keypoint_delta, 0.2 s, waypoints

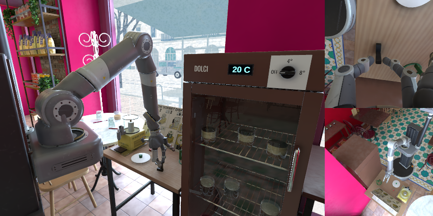R -13 577 936, 17 98 -4, 42 -4 91, 21, tips 0 -24 176, 30 125 157, 0 20 178, -30 125 157. Base. Camera 639, 0 26 97, 100 1 0

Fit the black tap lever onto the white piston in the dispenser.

R500501500504500508497501494t500504500i500501501m500495500r500500500 B500500500
